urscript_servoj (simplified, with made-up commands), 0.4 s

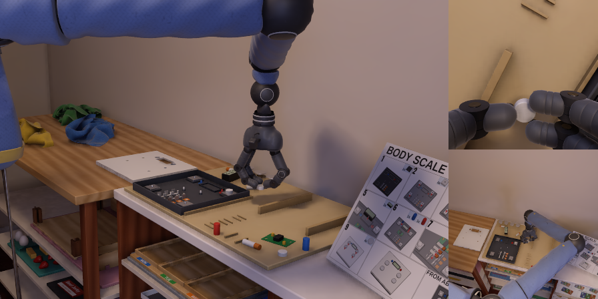R joints 94 39 -111 98 -71 0 33, 785 -243 73, 1 2 -100, -42 91 1, 9, tips 0 -18 159, 15 15 161, -15 13 161. Torso joints 806. Base. Camera -240 -1405 588, 59 77 -26, 80 -61 2
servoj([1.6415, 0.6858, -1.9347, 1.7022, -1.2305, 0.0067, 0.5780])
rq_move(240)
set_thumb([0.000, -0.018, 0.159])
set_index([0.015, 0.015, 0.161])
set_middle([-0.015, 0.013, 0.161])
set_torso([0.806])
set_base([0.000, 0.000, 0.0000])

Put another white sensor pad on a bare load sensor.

servoj([1.6700, 0.6738, -1.9634, 1.9160, -1.2216, -0.0243, 0.3945])
rq_move(255)
set_thumb([0.000, -0.015, 0.157])
set_index([0.015, 0.012, 0.159])
set_middle([-0.015, 0.010, 0.160])
set_torso([0.799])
set_base([0.000, 0.000, 0.0004])
